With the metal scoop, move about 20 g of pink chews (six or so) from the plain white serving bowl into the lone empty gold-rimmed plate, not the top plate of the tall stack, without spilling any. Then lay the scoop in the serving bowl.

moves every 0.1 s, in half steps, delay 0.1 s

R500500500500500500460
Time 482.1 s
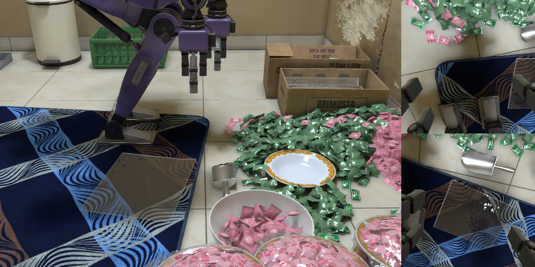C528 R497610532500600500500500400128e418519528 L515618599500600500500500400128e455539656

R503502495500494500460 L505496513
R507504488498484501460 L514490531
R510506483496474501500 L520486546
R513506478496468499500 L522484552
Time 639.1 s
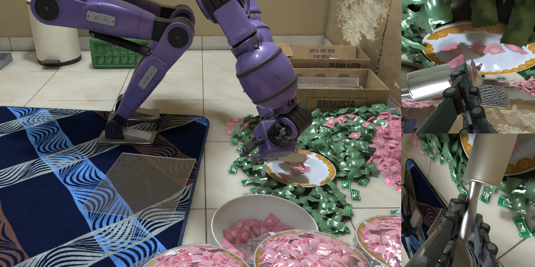C528 R541659509473576559518564425019e513544498 L572664537527562426580527553000e531559628

hold
hold
hold
hold
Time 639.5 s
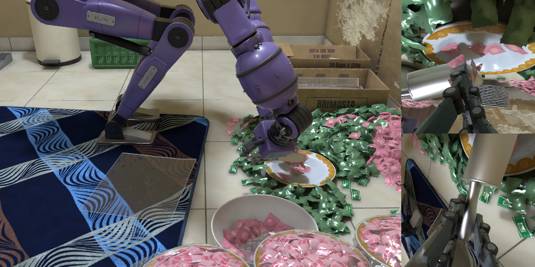C528 R541659509473576559518564425019e513544498 L572664537527562426580527553000e531559628

hold
hold
hold
hold
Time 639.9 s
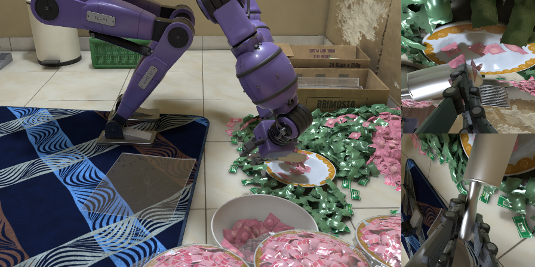C528 R541659509473576559518564425019e513544498 L572664537527562426580527553000e531559628

hold
hold
hold
hold
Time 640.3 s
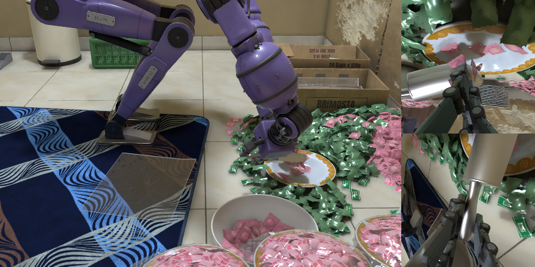C528 R541659509473576559518564425019e513544498 L572664537527562426580527553000e531559628

hold
hold
hold
hold
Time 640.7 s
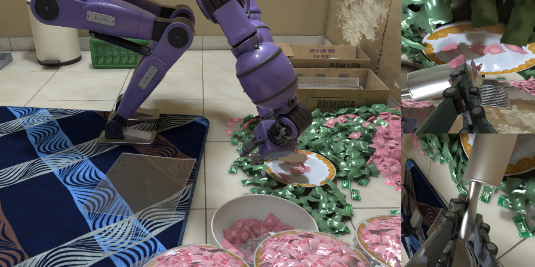C528 R541659509473576559518564425019e513544498 L572664537527562426580527553000e531559628

hold
hold
hold
hold
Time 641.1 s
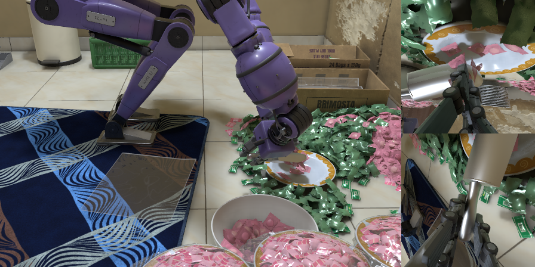C528 R541659509473576559518564425019e513544498 L572664537527562426580527553000e531559628

hold
hold
hold
hold
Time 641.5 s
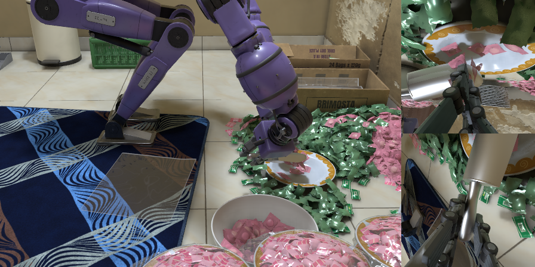C528 R541659509473576559518564425019e513544498 L572664537527562426580527553000e531559628

hold
hold
hold
hold
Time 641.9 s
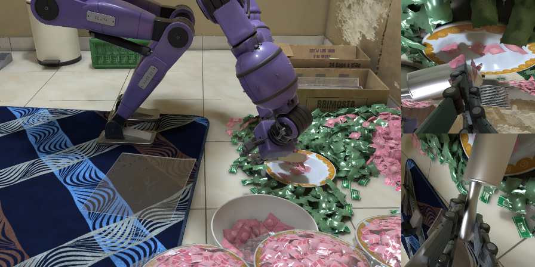C528 R541659509473576559518564425019e513544498 L572664537527562426580527553000e531559628

hold
hold
hold
hold
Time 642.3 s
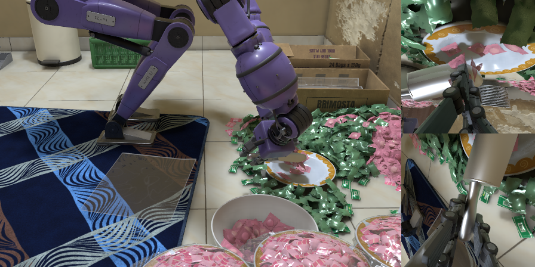C528 R541659509473576559518564425019e513544498 L572664537527562426580527553000e531559628

hold
hold
hold
hold
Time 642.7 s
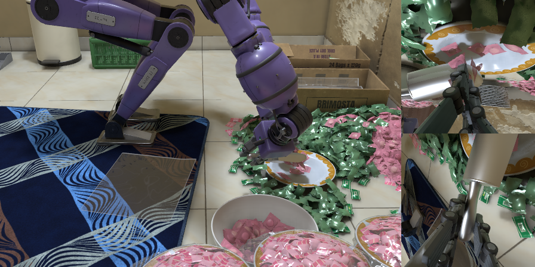C528 R541659509473576559518564425019e513544498 L572664537527562426580527553000e531559628

hold
hold
hold
hold
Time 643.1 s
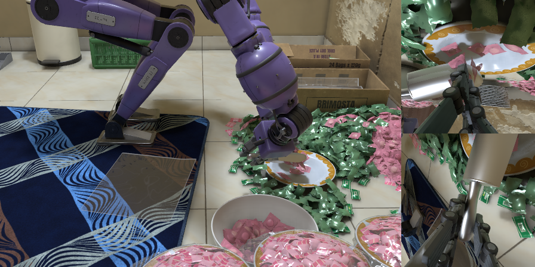C528 R541659509473576559518564425019e513544498 L572664537527562426580527553000e531559628

hold
hold
hold
hold
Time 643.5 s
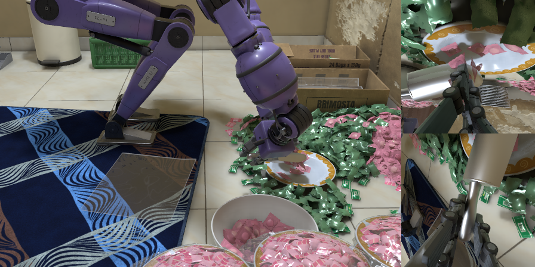C528 R541659509473576559518564425019e513544498 L572664537527562426580527553000e531559628

hold
hold
hold
hold
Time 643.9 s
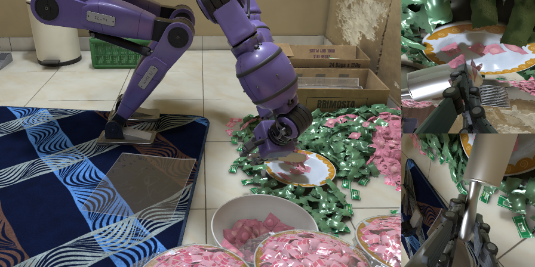C528 R541659509473576559518564425019e513544498 L572664537527562426580527553000e531559628

hold
hold
hold
hold
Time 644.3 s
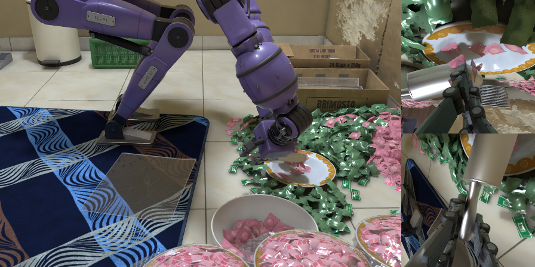C528 R541659509473576559518564425019e513544498 L572664537527562426580527553000e531559628

hold
hold
hold
hold
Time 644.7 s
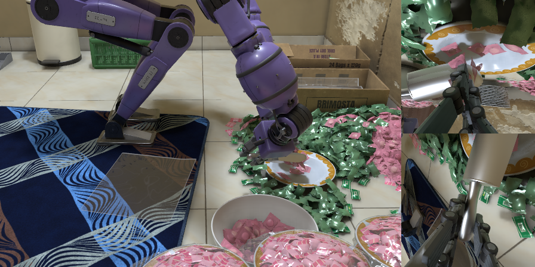C528 R541659509473576559518564425019e513544498 L572664537527562426580527553000e531559628

hold
hold
hold
hold
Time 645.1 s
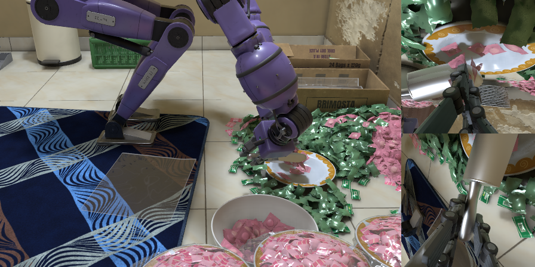C528 R541659509473576559518564425019e513544498 L572664537527562426580527553000e531559628

hold
hold
hold
hold
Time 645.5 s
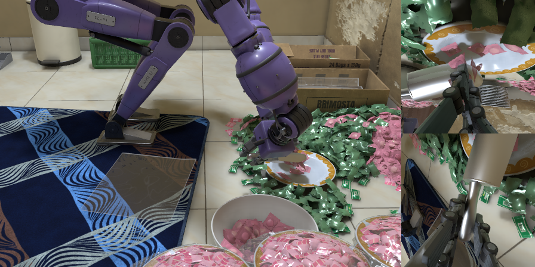C528 R541659509473576559518564425019e513544498 L572664537527562426580527553000e531559628

hold
hold
hold
hold
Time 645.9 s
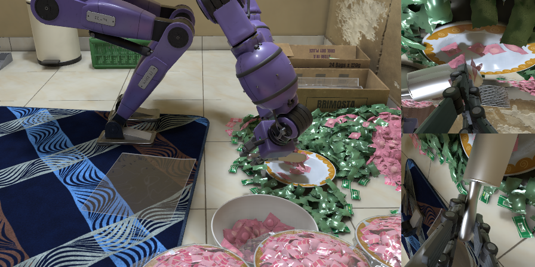C528 R541659509473576559518564425019e513544498 L572664537527562426580527553000e531559628

hold
hold
hold
hold
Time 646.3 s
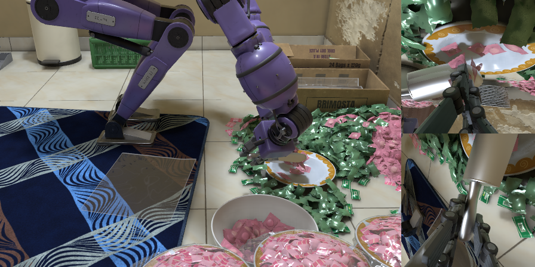C528 R541659509473576559518564425019e513544498 L572664537527562426580527553000e531559628

hold
hold
L498498507
L495492512
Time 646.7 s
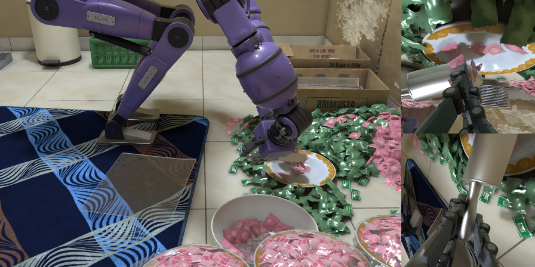C528 R541659509473576559518564425019e513544498 L572664537527562426580527553000e531559628

R502498499500502500500 L494484518
L492478519
R500498500 L490480517
L488482509
